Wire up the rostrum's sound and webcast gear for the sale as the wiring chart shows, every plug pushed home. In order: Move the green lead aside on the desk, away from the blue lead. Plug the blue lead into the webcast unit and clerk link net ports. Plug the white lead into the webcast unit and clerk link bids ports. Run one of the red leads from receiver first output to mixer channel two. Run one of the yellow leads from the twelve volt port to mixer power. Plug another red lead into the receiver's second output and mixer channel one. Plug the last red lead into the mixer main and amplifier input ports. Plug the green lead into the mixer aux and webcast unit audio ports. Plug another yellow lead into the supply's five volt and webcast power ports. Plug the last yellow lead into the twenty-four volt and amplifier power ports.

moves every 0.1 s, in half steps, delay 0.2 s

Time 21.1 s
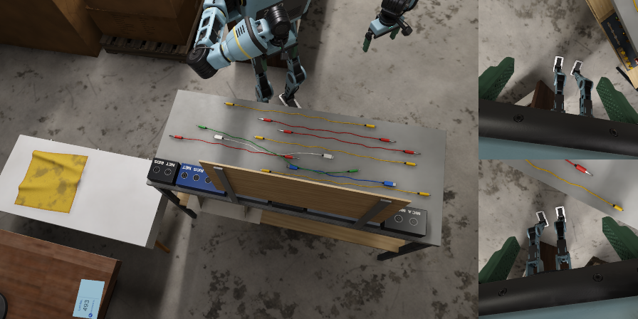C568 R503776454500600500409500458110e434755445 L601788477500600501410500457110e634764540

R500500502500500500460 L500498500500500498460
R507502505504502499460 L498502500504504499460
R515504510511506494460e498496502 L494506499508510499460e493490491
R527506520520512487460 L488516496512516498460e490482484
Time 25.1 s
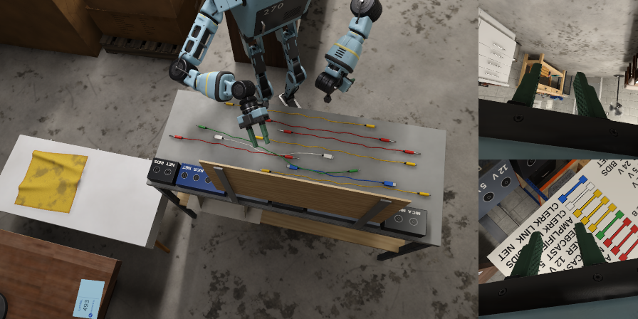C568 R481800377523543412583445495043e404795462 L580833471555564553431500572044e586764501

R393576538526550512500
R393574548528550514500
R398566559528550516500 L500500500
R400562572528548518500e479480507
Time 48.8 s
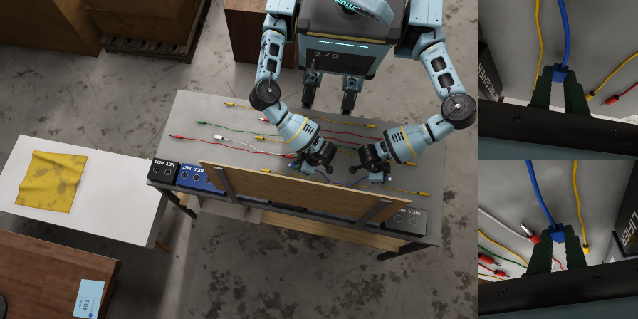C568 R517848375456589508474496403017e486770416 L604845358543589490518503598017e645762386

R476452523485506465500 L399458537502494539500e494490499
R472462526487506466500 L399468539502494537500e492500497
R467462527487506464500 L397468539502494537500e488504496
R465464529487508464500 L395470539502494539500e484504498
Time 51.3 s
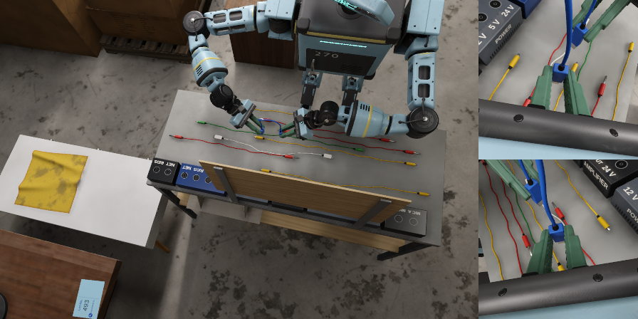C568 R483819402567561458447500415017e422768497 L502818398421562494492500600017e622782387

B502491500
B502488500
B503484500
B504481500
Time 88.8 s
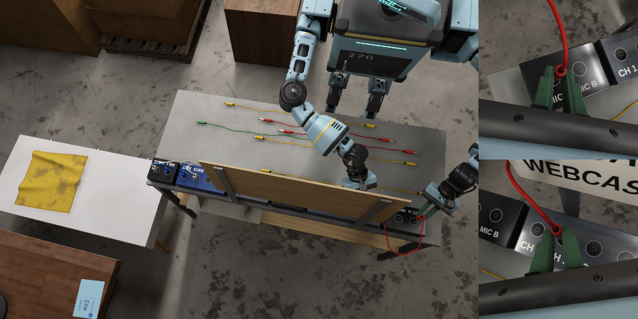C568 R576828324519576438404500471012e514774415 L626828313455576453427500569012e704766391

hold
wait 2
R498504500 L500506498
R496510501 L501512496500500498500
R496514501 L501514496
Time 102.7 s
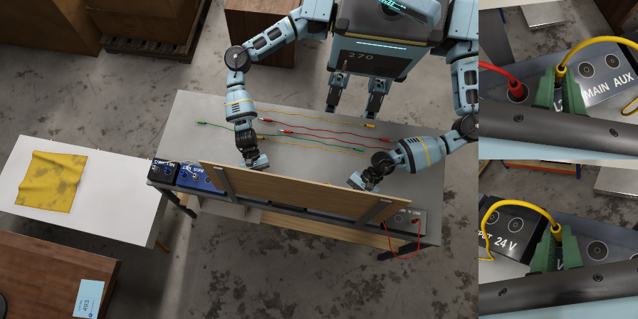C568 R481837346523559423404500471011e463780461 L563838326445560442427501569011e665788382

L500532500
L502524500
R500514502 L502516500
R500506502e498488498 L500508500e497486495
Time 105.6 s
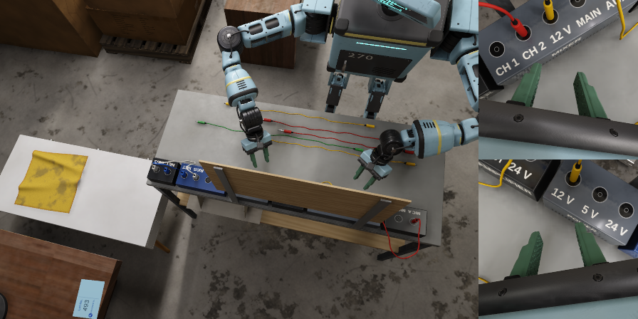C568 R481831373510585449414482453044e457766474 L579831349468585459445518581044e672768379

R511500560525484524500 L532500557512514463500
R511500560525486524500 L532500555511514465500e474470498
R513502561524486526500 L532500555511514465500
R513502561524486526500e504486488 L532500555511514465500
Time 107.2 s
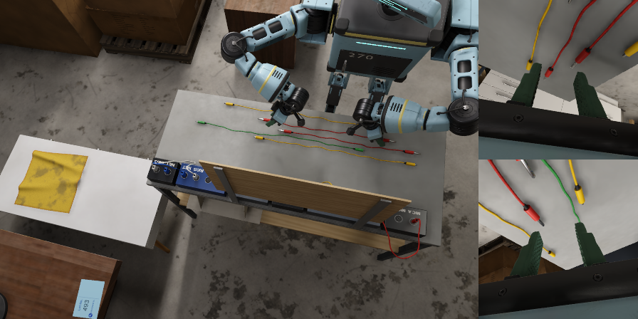C568 R492836424447585508461484409044e462761461 L606835396551585484506515599044e645760380

R505536519525488524500 L509534520511514467500
R503528509521490521500 L507528509508512471500
R502516502516490517500 L504518503507510479500
R502508502509494509500 L500508502504506488500
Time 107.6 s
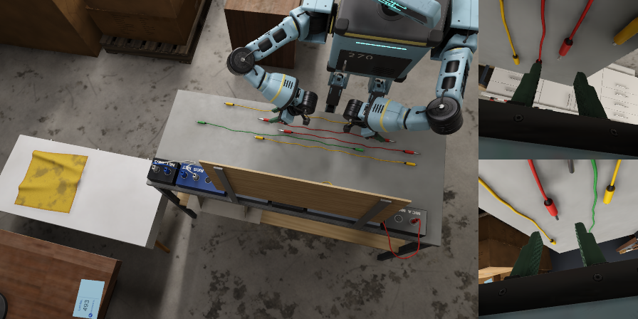C568 R493843431432571516472495404044e468767449 L609842403568571484518505598044e632764383

hold
hold
hold
R490506502500500500480 L510508498500498500480
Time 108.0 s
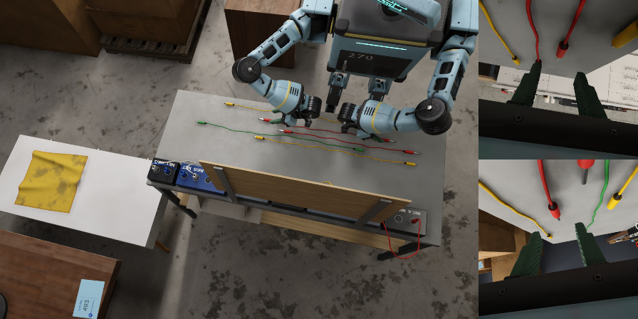C568 R494845432425564517477500403044e472770444 L610845403575564482523500597044e627767385

R481514505 L519516495
R477528507500502500500 L525532496
R477538507 L523542497
R485536504500502498500 L514536498
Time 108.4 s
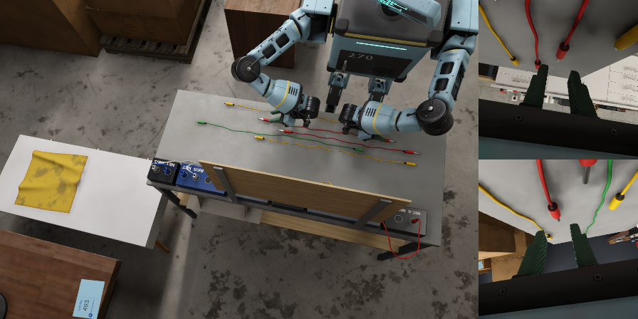C568 R492847432425564518477500403025e471771445 L612846402575564483522500597024e629768385

R494524501 L506524499
R500516500 L502516500500500502500
R500510500 L500510500
R500504500 L500504500
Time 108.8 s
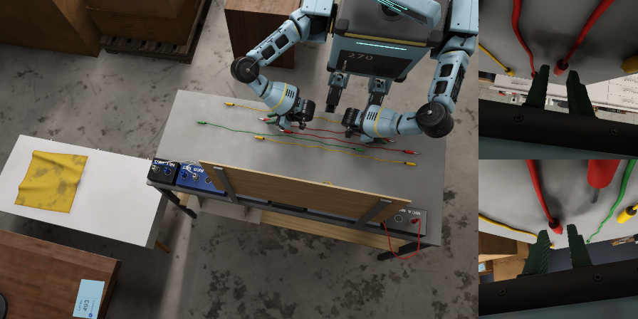C568 R488853433426564519476500403024e470774447 L615853402575564483522500597024e630773384

L500502500
hold
hold
R500500500500500500476 L500502500502500500476
hold
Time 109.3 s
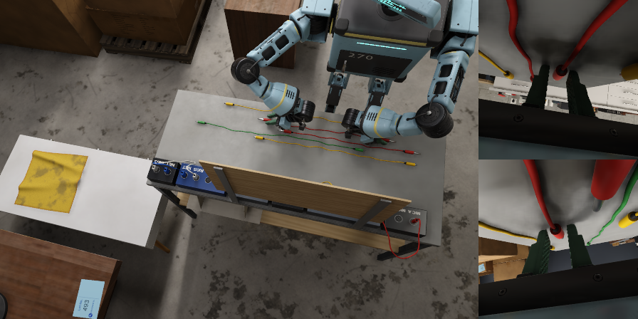C568 R488855433426565519476500403024e470775446 L615855402575564483522500597024e630773385

hold
hold
hold
hold
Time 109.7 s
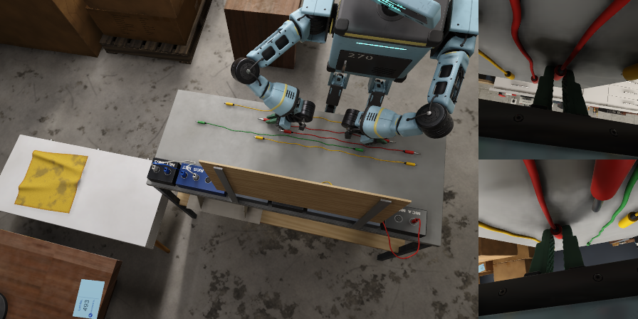C568 R488855433426565519476500403013e470775446 L615855402575564483522500597013e630773385

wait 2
R507486497495504495500 L498492502497494508500
R515468492488510488500e485472516 L494478501495490517500
R534444479483514481500e485458516 L489456494492488525500
R552428463479514477500e491456509 L486440488492484529500
R564428449477516476500e501462494 L486436476491482531500e555434484
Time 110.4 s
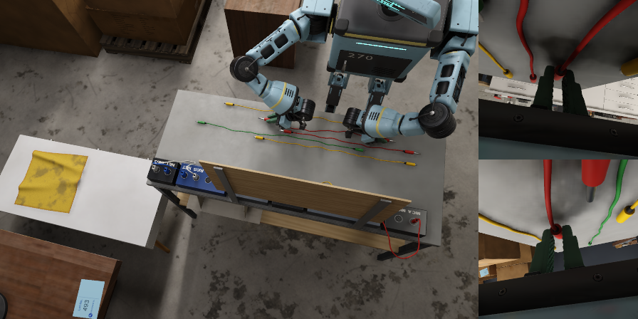C568 R490852432429568518472497404013e469772448 L614853402571569484519503598013e633771383

R570438440477516476500e513472482 L487438466491482531500
R575450433479516477500e518474472 L491442454489484531500
R576458429477516476500 L494450446489484531500
R578464425477516476500 L497458441491484531500
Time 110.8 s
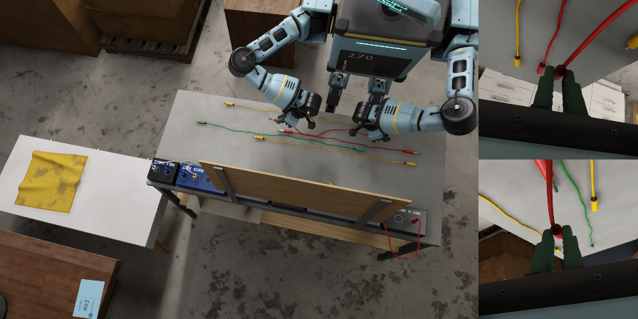C568 R501839424442580514462488408013e469764447 L612841398558581486507511599013e644758380

R579468423478516474500 L500462435491484531500
R579474421478516474500 L502468432489484533500
R577478421477516476500e534494465 L502472432489484533500
R577480419477516476500e536496465 L502478432489484531500
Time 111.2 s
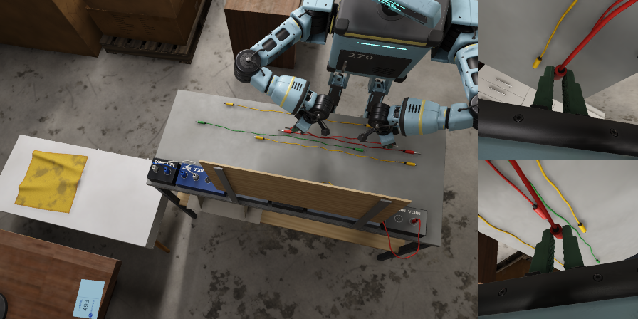C568 R519829406461592504447481417013e475761440 L610830385537592486490518598013e661750379

R579480417476516474500e535500467 L503478428489482531500
R579484419476516474500e535506467 L505482426489482533500
R577486419475516476500e539508468 L507484426489484533500
R577488417475516476500e541510468 L507486428489484531500
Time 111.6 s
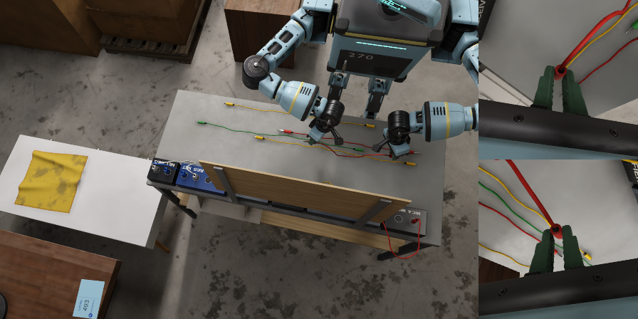C568 R536824388478597492434479428013e482760432 L611824370516597482473522594013e676749381

R578488415475516476500 L505486428489484531500
R577492417477516476500 L507492428491484531500e546516515
R578490415476516474500 L506490424489484533500e544512517
R578494415476516474500 L506494424489484533500
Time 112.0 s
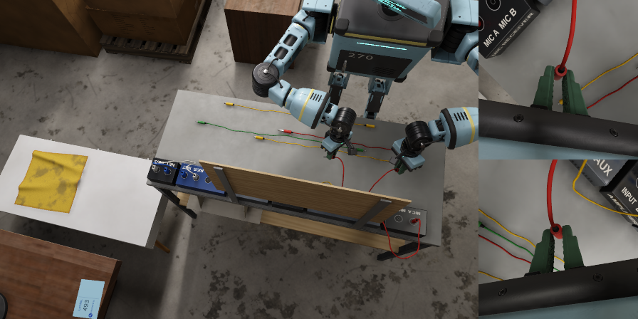C568 R552821371493597477422480441013e491762425 L612821354496597476457520588013e688751384

R576496412475516476500 L505500426489484533500
R574500410475516476500 L503502426491482533500
R573504408475516476500 L503506426491482531500
R569512407475516476500e564528479 L501514427489484531500
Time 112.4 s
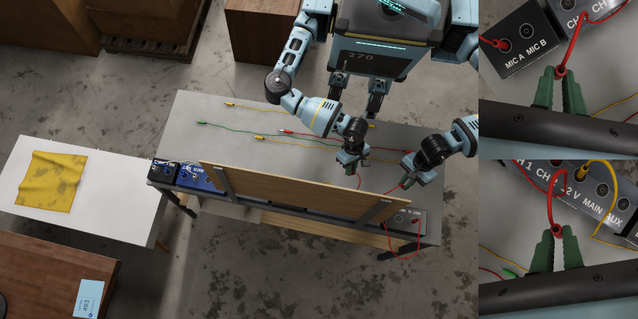C568 R569819352506592461412486454013e503766419 L613820338476592467443514581013e696755387

R565516409475516476500e567530482 L498522431489484531500
R551526419479514481500e560534489 L497528443490486527500
R532532434482510483500 L494530457492490523500
R515532456489506490500 L494526473496494514500
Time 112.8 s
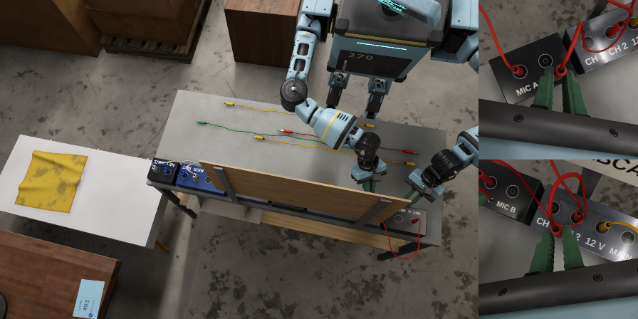C568 R584821333516582445406496466013e517773414 L614823323461582458431505572013e698763388

R504524476 L496516487
R498512490 L497506495
hold
hold
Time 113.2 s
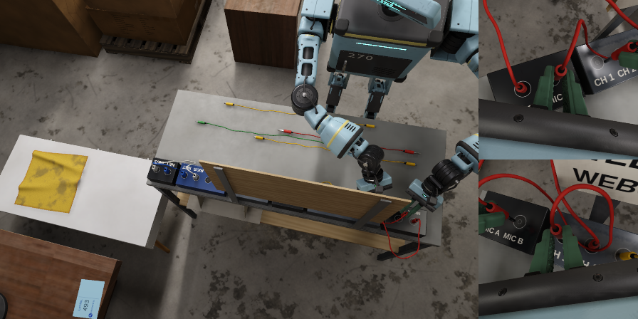C568 R588826322519576438404501472013e525778413 L613828316455576453427500569013e698768387

hold
R500510498 L500508498
R503516496 L501514496500500498500
R502516498 L501516496e492498497
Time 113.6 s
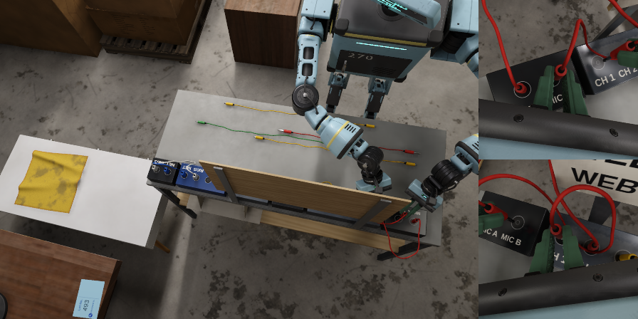C568 R588827322519576438404500471013e525778413 L613828316455576453428500569013e697768387

R500510500 L500510498
R500512500 L500508500
R500514500 L500514502
R500512500 L500514500
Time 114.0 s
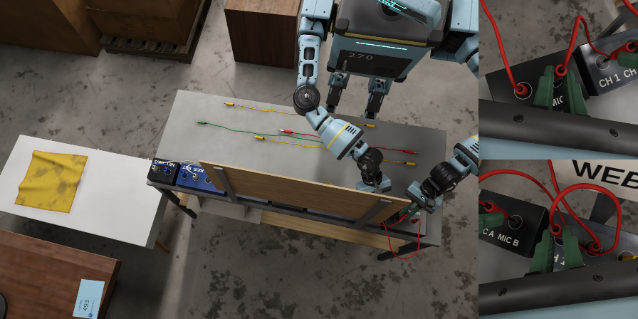C568 R588830321519576438404500471013e527780413 L613831315455576453427500569013e696768387

R500510500 L500510500
R500508500 L502508502
hold
hold
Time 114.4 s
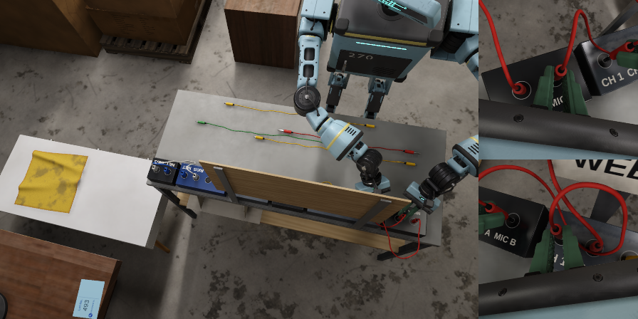C568 R588833321519576437404501471013e527781413 L613833315455576453428500569013e696769387

R500512502 L502514500
R500524500 L502526500
R500532500 L502532502
R500538500 L502536502
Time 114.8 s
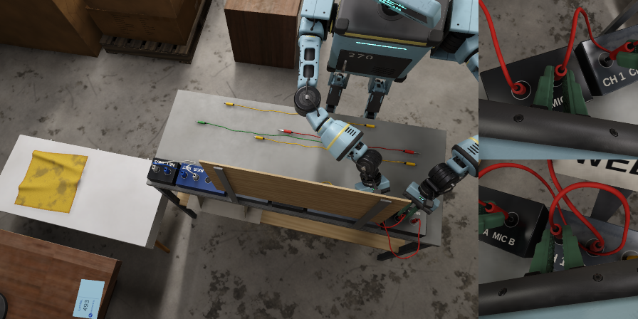C568 R588834321519575437404500471013e527782413 L613835315455576453428500569013e696770387

R500538500 L502540502
R500546500 L502548500
R500538500 L502538500
R500526500504500501500 L502528502
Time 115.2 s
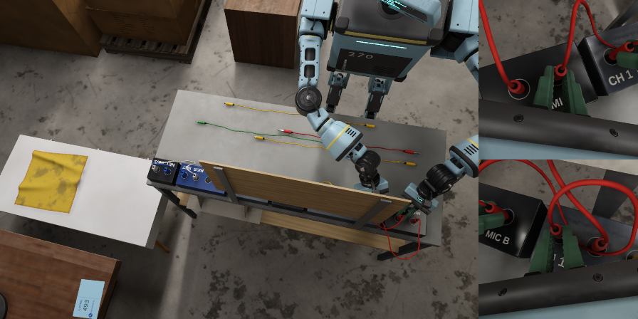C568 R589839321519575436404500471013e529785414 L613839315455575451428501569013e695773387

R500516500 L502518502
R500506500 L502508502
R500502500 L502504502
R500498500e501488496 L502500500
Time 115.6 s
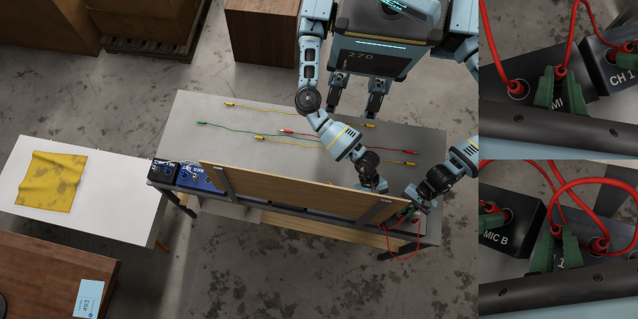C568 R589839321519574435404500471013e528786414 L613839315454575451427501569013e695774387

Re502488498 L502498502
hold
hold
L502498502
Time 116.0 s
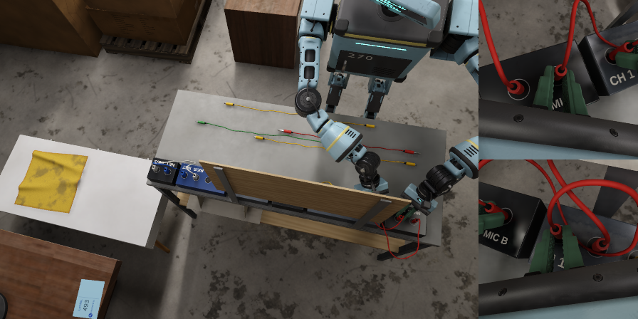C568 R589839321519575437404500471013e528785414 L613839315455575452428500569013e695773387

R500498502500500500513 L502498502500500498513
R500500500 L502500500
R500502500 L500502500500500500500
hold
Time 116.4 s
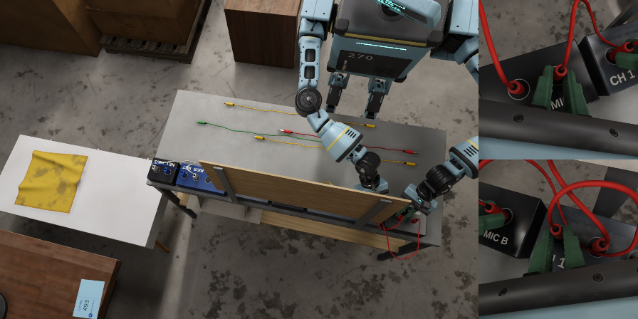C568 R589839321519575437404500471022e528784414 L613839315455576452428501569022e695773387

L500502500
R498500502 L502498500
R497496506 L503496505
R496490512 L505492507
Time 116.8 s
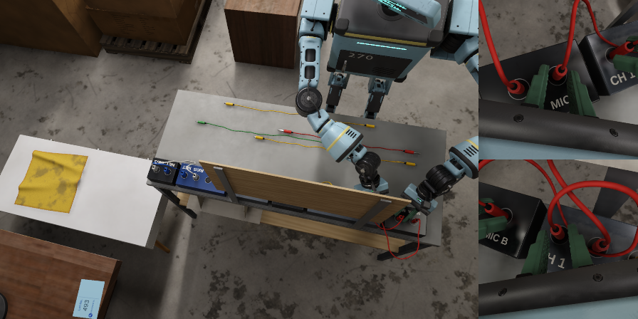C568 R589839321519575437404500471026e529784414 L613839315455576452428501569026e695773387

R493484521502500502500 L508488511
R480476541505496507500 L514480524503504492500e517474507
R464472561512490514500 L520472540507508483500
R453474572517486519500 L521472548508512475500
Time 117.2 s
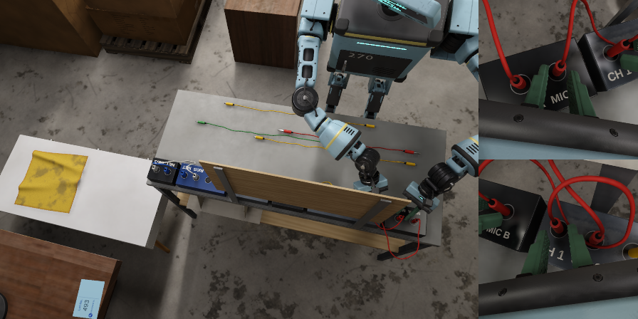C568 R587836325518576438404499471026e525783414 L614837317456576453428501569026e697772388

R450482573523484522500 L522480552508516471500
R448488573525484524500 L522486554511518469500
R446492573524484526518e458462508 L520490558511518467518
R444496572524484526500e462462508 L515492559511516465500
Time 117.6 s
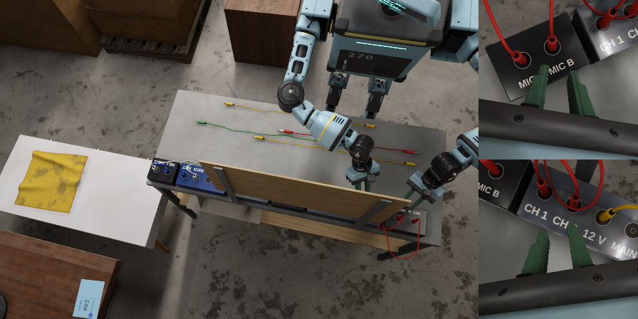C568 R578831340513585450408491461026e513777416 L619831327466585460436510576026e700765389

R443496570524482526500 L513494559511516467500e485468494
R443498570524482526500 L513496559511518467500
R443500570524484526500 L515498559511518467500
R443504570524484526500 L515502561511516467500
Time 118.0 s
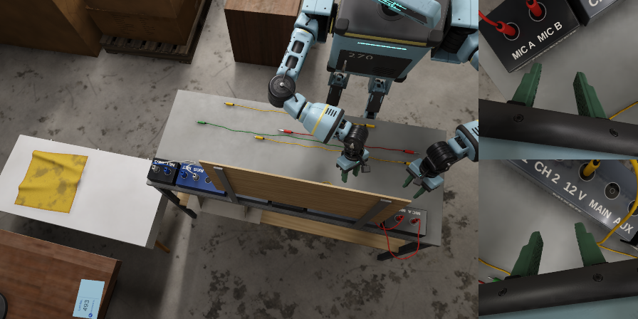C568 R566829355501594465417482448044e504770418 L623829339484594470449518584044e699759388

R443502570524484526500 L513502559511516467500
R441504570525482524500 L511504558511516467500
R441504568527482524500 L509504558511516467500e466480487
R441506568526484526500 L509504560511516467500
